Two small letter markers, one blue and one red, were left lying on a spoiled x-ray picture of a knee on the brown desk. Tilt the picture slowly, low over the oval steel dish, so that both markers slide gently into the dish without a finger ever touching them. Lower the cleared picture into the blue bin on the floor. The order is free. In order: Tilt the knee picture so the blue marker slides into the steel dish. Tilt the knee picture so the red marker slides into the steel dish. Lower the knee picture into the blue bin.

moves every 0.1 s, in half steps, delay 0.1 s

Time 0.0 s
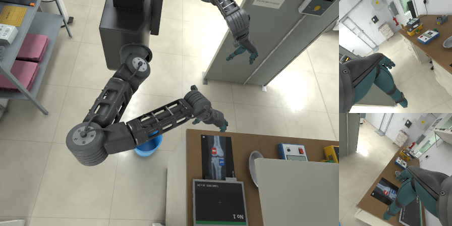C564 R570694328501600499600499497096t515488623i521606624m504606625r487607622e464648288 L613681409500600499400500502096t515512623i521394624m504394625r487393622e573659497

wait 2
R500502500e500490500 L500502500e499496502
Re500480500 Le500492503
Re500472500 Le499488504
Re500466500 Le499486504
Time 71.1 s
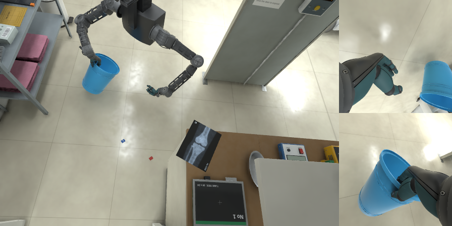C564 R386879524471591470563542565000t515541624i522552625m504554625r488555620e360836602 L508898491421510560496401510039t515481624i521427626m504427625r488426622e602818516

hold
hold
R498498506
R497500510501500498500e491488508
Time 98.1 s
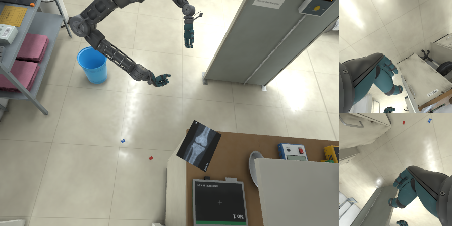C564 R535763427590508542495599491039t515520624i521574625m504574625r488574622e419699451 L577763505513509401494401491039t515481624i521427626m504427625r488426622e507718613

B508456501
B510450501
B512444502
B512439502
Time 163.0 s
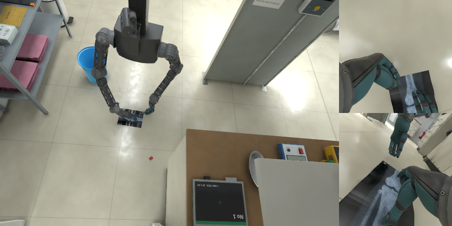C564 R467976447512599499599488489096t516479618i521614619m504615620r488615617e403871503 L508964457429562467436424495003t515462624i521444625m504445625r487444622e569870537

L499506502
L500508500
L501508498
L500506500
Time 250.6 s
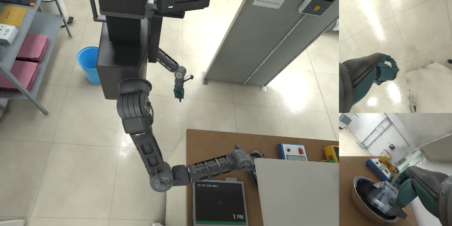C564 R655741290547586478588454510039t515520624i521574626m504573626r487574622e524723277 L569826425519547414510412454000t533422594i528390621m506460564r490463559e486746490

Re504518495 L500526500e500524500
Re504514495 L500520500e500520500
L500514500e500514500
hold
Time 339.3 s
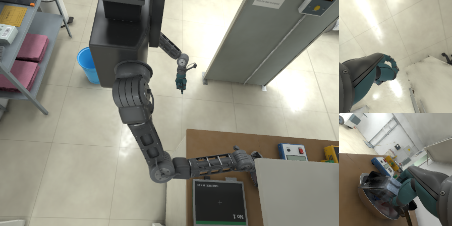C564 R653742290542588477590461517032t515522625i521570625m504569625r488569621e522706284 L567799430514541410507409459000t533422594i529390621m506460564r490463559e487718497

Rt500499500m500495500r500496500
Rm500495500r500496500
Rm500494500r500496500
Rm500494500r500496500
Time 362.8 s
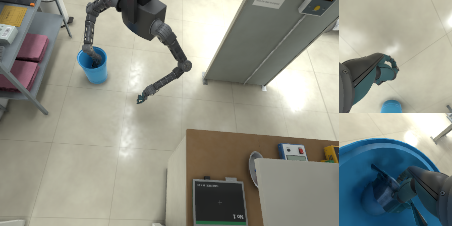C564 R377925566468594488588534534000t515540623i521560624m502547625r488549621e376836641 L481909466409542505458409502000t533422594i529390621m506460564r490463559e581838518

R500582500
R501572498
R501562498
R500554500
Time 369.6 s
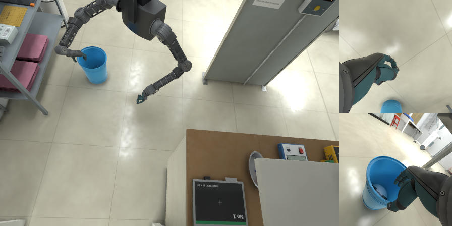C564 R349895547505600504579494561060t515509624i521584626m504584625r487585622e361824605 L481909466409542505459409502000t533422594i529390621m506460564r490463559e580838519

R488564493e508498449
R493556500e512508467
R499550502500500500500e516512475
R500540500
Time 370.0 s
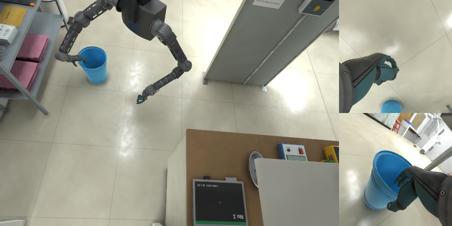C564 R348907546507600505578492562061t515509624i521584626m504584625r487585622e364825596 L481910466409542505459409502000t533422594i529390621m506460564r490463559e580838519

R501530498
R500520497
R500514500
R499506502
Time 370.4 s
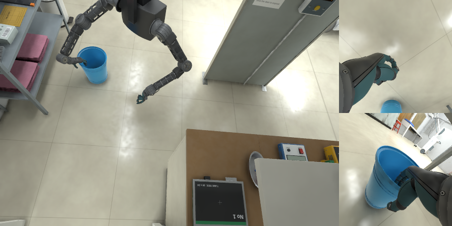C564 R348912546507600505578492562061t515509624i521584626m504584625r487585622e365826593 L481909466409541505459409502000t533422594i529390621m506460564r490463559e580838519

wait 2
R500500500
Rt500506500i500496500m500495500r500495500
hold
R502500501i500496500m500495500r500495500
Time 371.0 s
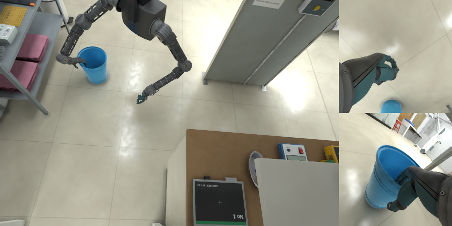C564 R348912546506600505578492562056t515512624i521583626m504582625r487583622e366826593 L481909466409541505459409502000t533422594i529390621m506460564r490463559e581838518

Rt500504500i500495500m500495500r500495500
R503498502t500504500i500495500m500495500r500495500
Ri500495500m500495500r500495500
Rt500504500i500494500m500495500r500495500
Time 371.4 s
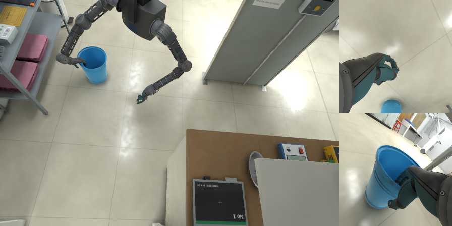C564 R348912546506600505578492562045t515517624i521577626m504576625r488576622e365827594 L481909466409541505459409502000t533422594i529390621m506460564r490463559e580838518

R502500501t500504500i500494500m500495500r500495500
Rt500504500i500494500m500495500r500495500
Rt500504500i500494500m500495500r500495500
Rt500504500i500494500m500495500r500495500
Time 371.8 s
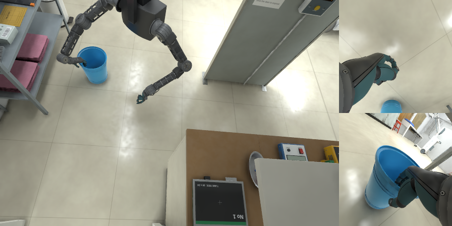C564 R348912546506600505578492562035t515521624i521571626m504571625r488571622e365827594 L481909466409541505459409502000t533422594i529390621m506460564r490463559e580838518

Rt500504500i500494500m500495500r500495500
Rt500504500i500494500m500495500r500495500
Rt500504500i500494500m500495500r500495500
Rt500505500i500493500m500495500r500495500
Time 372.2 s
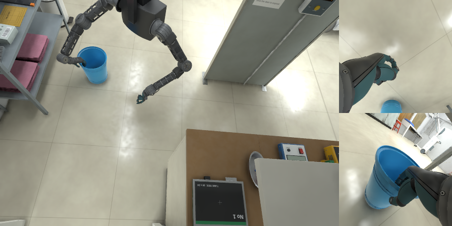C564 R348912546506600505578492562024t515525624i521564626m504565625r488565622e365827594 L481909466409541505459409502000t533422594i529390621m506460564r490463559e580838518

Rt500505500i500493500m500495500r500495500
Rt500505500i500493500m500495500r500495500
Rt500505500i500493499m500495500r500497500
Rt500505500m500495500r500500499
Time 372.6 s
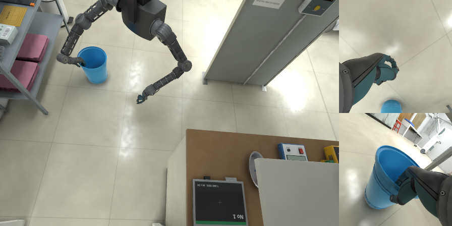C564 R348912546506600505578492562011t515531624i521555626m504558625r487559622e365827594 L481909466409542505459409502000t533422594i529390621m506460564r490463559e580838518

Rt500505500i500498499m500495500
Rt500505500m500494500
Rt500505500m500500499
Rm500501499
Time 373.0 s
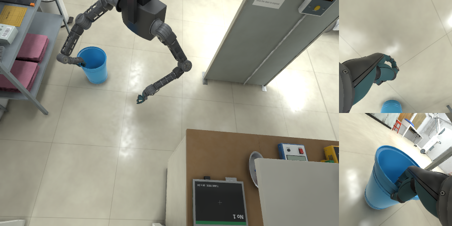C564 R348912546506600505578492562002t515536625i521552625m504554626r487560621e365827594 L481909466409542505459409502000t533422594i529390621m506460564r490463559e580838519

Rt501511496i499494498m500495497
Rt502520491i499487494m501489495r500498500
Rt503526487i499482492m501487495r500497499
Ri499483492
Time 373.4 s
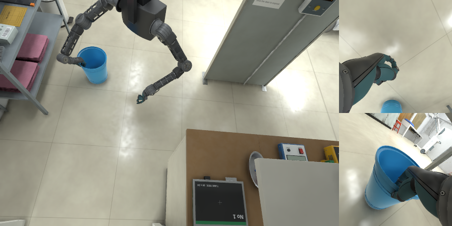C564 R348912547506600505578492562000t515539624i521552625m504555626r487560621e365827594 L481910466409542505459409502000t533422594i529390621m506460564r490463559e580838518

Rr500497499
hold
Rm500489494
hold
hold
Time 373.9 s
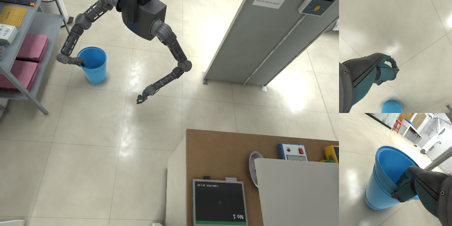C564 R348912546506600505578492562000t514539624i519551625m503553626r487557620e365827594 L481909466409541505459409502000t533422594i529390621m506460564r490463559e581838518

R502498501
R504494501
R508490506
R512486511
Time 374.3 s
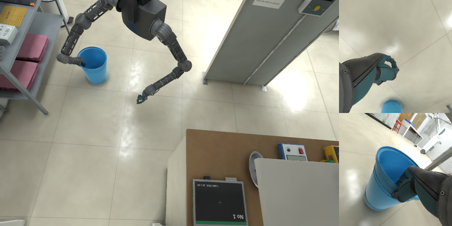C564 R349911547506600505578492562000t514539624i519551625m503553626r487557620e365827596 L481909466409542505459409502000t533422594i529390621m506460564r490463559e581838519

R516482515
R521478518
R528474523
R532470527
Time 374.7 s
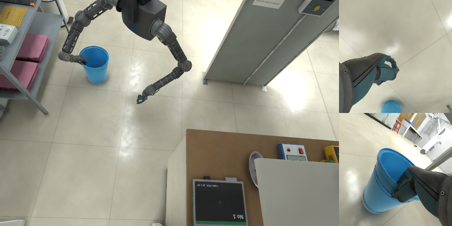C564 R354907551506600505578492562000t514540623i519551625m503553626r487556620e362826605 L481909466409541505459409502000t533422594i529390621m506460564r490463559e581838518

R539470532498500503500
R540470533494500505500
R542472537491500508500
R544474538489500512500
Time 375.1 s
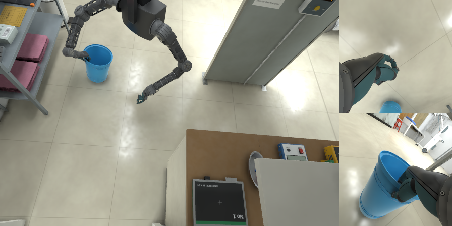C564 R362901557501600501578498563000t514540623i519551625m503553626r487556620e360823618 L481909466409541505459409502000t533422594i529390621m506460564r490463559e581838518

R545474536486502515500
R545472536486502515500
R542464534489500512500
R538460529493500510500
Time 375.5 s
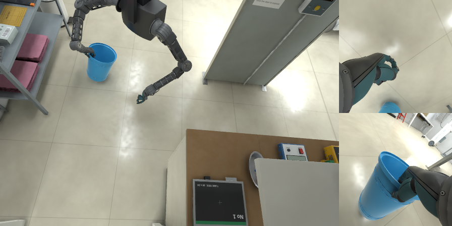C564 R371895564491599493578512562000t515540623i519552625m503553626r487556620e358817633 L481910466409541505459409502000t533422594i529390621m506460564r490463559e581838518

R536462519494500508500
R538470509494500505500t504524489i500481491
R537478488494502505500
R535482464494504508500
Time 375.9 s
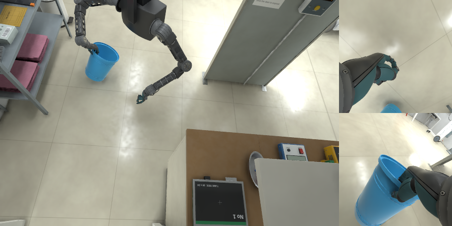C564 R378889566484598488577520561000t516540623i522552625m503553626r487556620e358814638 L481909466409541505459409502000t533422594i529390621m506460564r490463559e580838518

R533484450493504510500i498483492e499518464
R532484444492504511500
R531484448490504510500
R534484451491504508500i500481491
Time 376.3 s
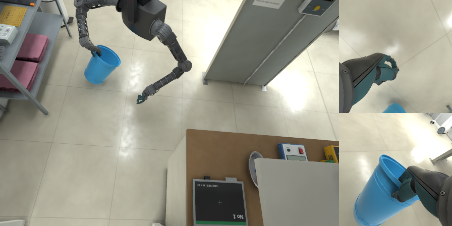C564 R384886555476596483577529557000t515540623i518552625m503553626r487556620e358818630 L480909466409541505459409502000t533422594i529390621m506460564r490463559e581838518

R535486454493504510500
R533486450492504511500
R531484448492504511500t501523490i498482492
R530484450490504510500
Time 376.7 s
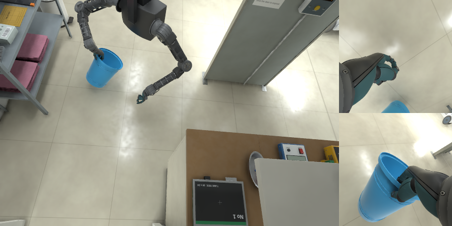C564 R390884546469593479576537553000t516540623i522552625m503553626r487556620e359822624 L481909466409542505458409502000t533422594i529390621m506460564r490463559e581838518

R526486459493502510500
R521490468494502508500
R516492479
R510496487496500502500
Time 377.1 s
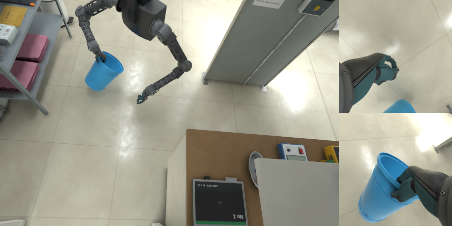C564 R395881538463590475574544550000t516540624i523551625m503553626r487556620e361826615 L481909466409542505458409502000t533422594i529390621m506460564r490463559e581838518

R502496494499500502500
hold
hold
hold
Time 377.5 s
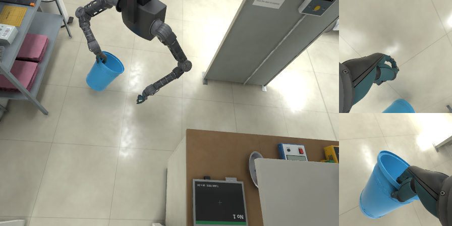C564 R395881536462589475574545550000t516539624i523551625m503553626r487556620e362827614 L481909466409541505459409502000t533422594i529390621m506460564r490463559e581838518

Rt501525489r501498500 B501501502
B504503507
B509506515
B515510524
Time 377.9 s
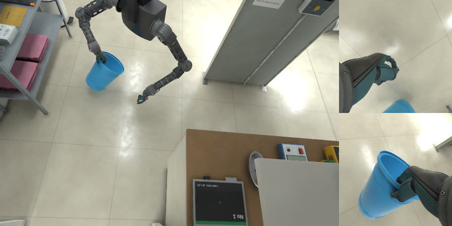C564 R396881534463589474573545551000t516539624i523551625m503553626r488556621e361827609 L483910465409541503459409501000t533422594i529390621m506460564r490463559e582838518

Rr500497499 B521514532
B526517540
B531519547
B537521554
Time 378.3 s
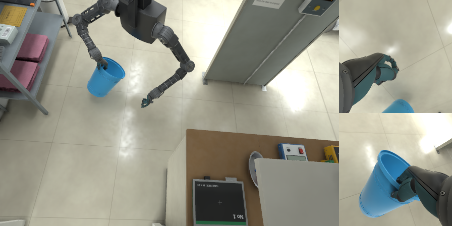C564 R402881512466589470567545559000t516539624i523551625m503552626r488555621e359827584 L496909453409541493459409496000t533422594i529390621m506460564r490463559e588838517

B543522560
B550523566
B556523571
B561523576
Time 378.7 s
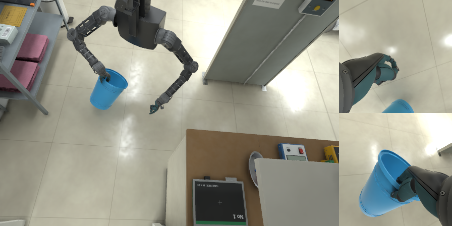C564 R412881482471589465557545569000t516539624i523551625m503553626r488555621e358827552 L514910438411541479460409490000t533422594i529390621m506460564r490463559e594838516

B565521579
Rt500524489i496483491r500497499 B570517582
B573513584
B576509586
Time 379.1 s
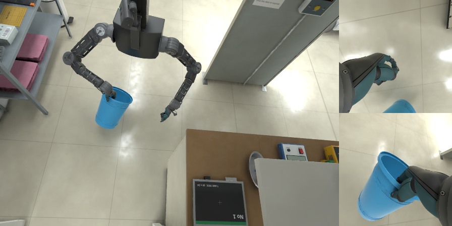C564 R431881438480589460540545580000t516539624i523551625m503552625r488555621e362827496 L540909419419542459463409481000t533422594i529390621m506460564r490463559e600838514

B576505586
B576500586
B574495585
B571491583
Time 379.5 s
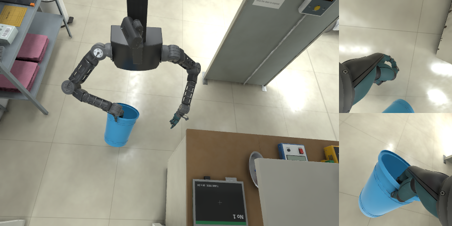C564 R456881392492589456517545588000t516539624i523551625m503552625r488554621e377827422 L566909403433541439470409472000t533422594i529390621m506460564r490463559e598838511

B567488579
B563485575
B557482571
B551481566
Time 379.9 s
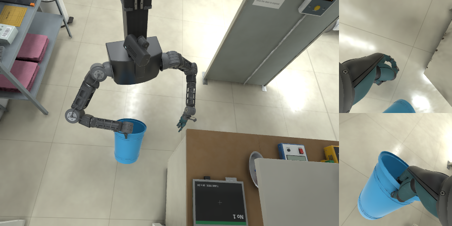C564 R475881364500589455499545589000t516539624i523551625m503552625r488554621e390827384 L581909397446541427476409466000t533422594i529390621m506460564r490463559e593838510

Ri496482491r501497498 B544481561
B538482554
B532483547
B526485540
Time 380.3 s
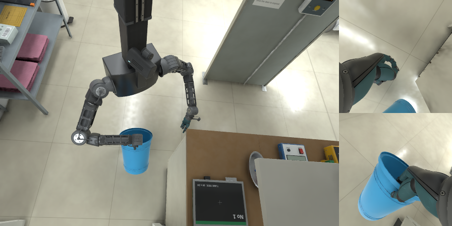C564 R493881344509589456483545588000t516539624i522551625m503552625r488554620e409827343 L591909395460541418482409463000t533422594i529390621m506460564r490463559e582838508

B520487533
B514490524
Rt499524489i497481490r500499499 B509494515
B504497507
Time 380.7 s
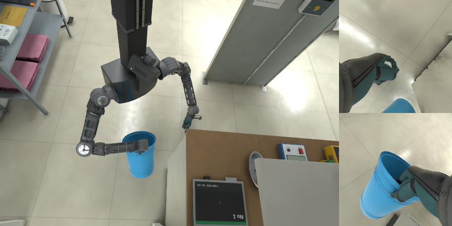C564 R500881337512589456476545586000t516539624i522551625m503552625r488554620e417827330 L594909395467541415485409461000t533422594i529390621m506460564r490463559e576838507

hold
hold
hold
hold
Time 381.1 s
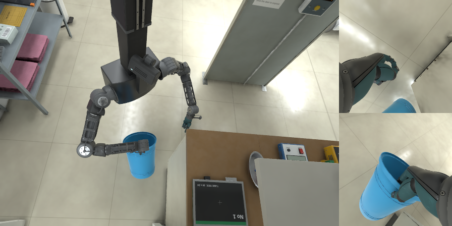C564 R501881338512589457476545586000t515540624i520551625m503552625r488554619e417827329 L594910396467542415485409461000t533422594i529390621m506460564r490463559e576838507

R501498498
hold
hold
R501498506
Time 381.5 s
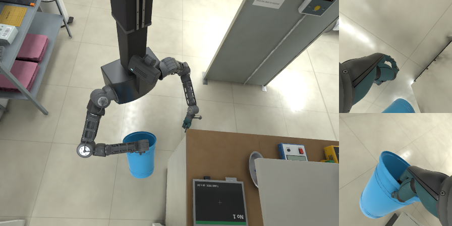C564 R501881337512589456476545586000t515540624i520551625m503552625r488554619e417827329 L595909396467541415485409461000t533422594i529390621m506460564r490463559e576838507

R503500510503502500500
R504502521504504501500
R507502530507506500500
R510504543509508502500
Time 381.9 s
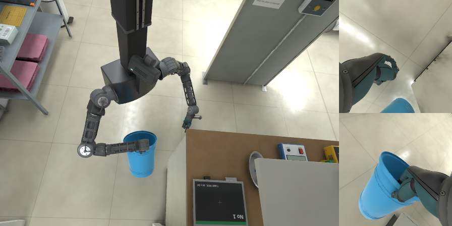C564 R502882341511590459478543588000t515540624i520551625m503552625r488554619e418828330 L595909396467541415485409461000t533422594i529390621m506460564r490463559e576838507

R511506548509510502500
R512508554510510500500
R514508555512510501500
R512508557512510501500
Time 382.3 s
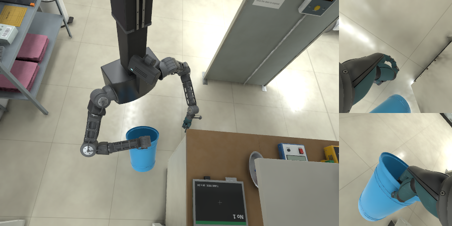C564 R504884352507593464484536592000t515540624i520551625m503552625r488554620e421832333 L595909396467542415485409461000t533422594i529390621m506460564r490463559e576838507

R514506555512510501500
R515506556512510501500
R514508555512510501500
R512508557512510501500
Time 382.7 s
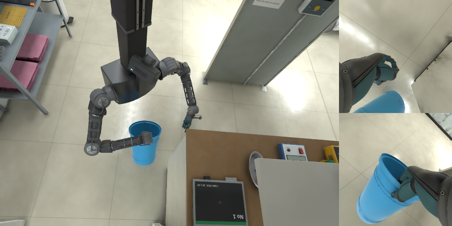C564 R507886364504596471490529595000t515540624i520551625m503552625r488555620e425837336 L595909396467542415485409461000t533422594i529390621m506460564r490463559e576838507

R512508557512512501500
R514508555513512500500
R514508555513510500500
R512508554512510501500
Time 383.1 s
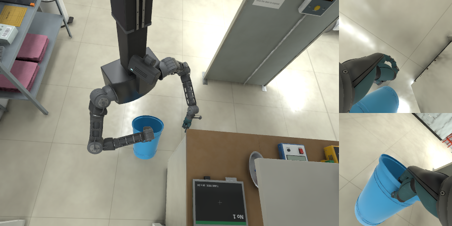C564 R509888376501598479498521598000t515540624i520551625m503552625r488555620e428841340 L595909396467542415485409461000t533422594i529390621m506460564r490463559e576838507

R513508550512510501500
R508516516510506500500
R502524477508502499500
R499530452510500500500
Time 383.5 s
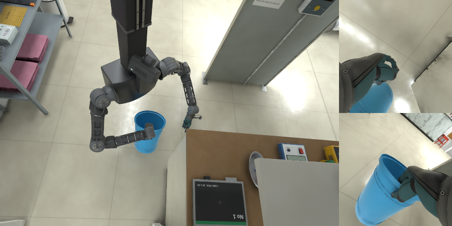C564 R511891381500599485502515599000t515540624i520551625m503552625r488555620e429844343 L595909396467542415485409461000t533422594i529390621m506460564r490463559e576838507

R498532446513500500500
R499530444517500498500
R498532446520500500500
R498536449522500501500i499482491m502491496r499500500
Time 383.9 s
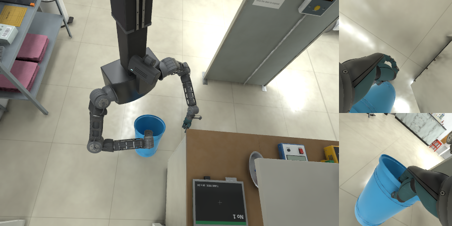C564 R511896368501600496503504600000t515539624i520551625m503551625r488554619e426842341 L595909395467541415485409461000t533422594i529390621m506460564r490463559e576838507

R498540453520500500500t504527487i500485493m502492496r500501501
R498544456517500500500
R494548461512500501500
R494550468
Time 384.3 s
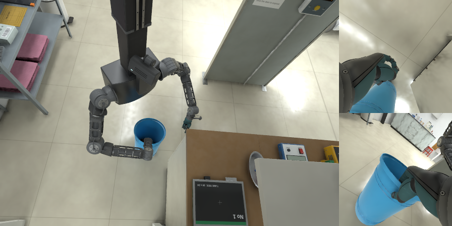C564 R511901355501600507503493600000t514539623i517551624m505551625r488555620e428841340 L595909394467541415485409461000t533422594i529390621m506460564r490463559e576838507

R495550476504498501500
R498546483
R500528477
R502518471
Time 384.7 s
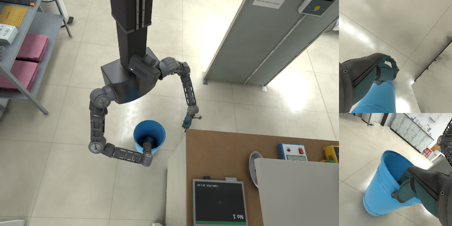C564 R510909351501600509502491600000t515539623i517551625m505551625r488555620e430841340 L595910397467542415485409461000t533422594i529390621m506460564r490463559e576838507

R501514476
R501510486
R499506494
R500504497499502502500
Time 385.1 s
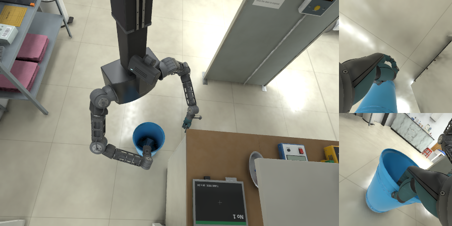C564 R510912347501600509502491600000t515539623i517551625m505552625r488555620e432841340 L595909396467542415485409461000t533422594i529390621m506460564r490463559e576838507

hold
hold
hold
Rt503520492i503487495m500494497r500499500
Rt501507498i501496499m500498499
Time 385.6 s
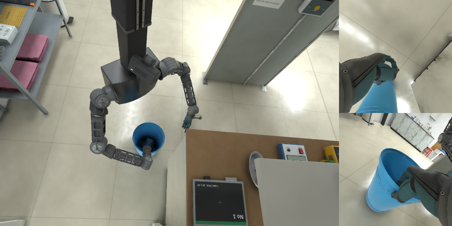C564 R510912346500600509503491600000t515539623i518551625m505552625r488555620e432841340 L595909396467541415485409461000t533422594i529390621m506460564r490463559e576838507

Rt500499500i499501500m500501500r500501500
Rt499497500i497503500m500503500r500504500
Rt499496499i498506500m500505500r500507500
Rt500483500i499516500m500516500r500515501
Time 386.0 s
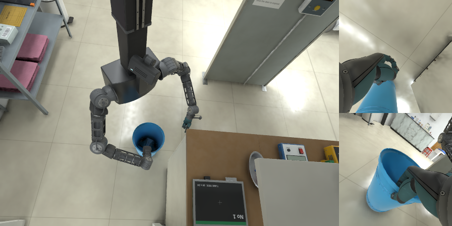C564 R510912346500600508503492600005t515535624i517554625m505554625r488558620e432841340 L595909396467541415485409461000t533422594i529390621m506460564r490463559e576838507

Rt500468499i499529500m500527501r500528501
Rt501474500i502525500m500522500r500523501
Rt500487500
Ri503507500m500507499
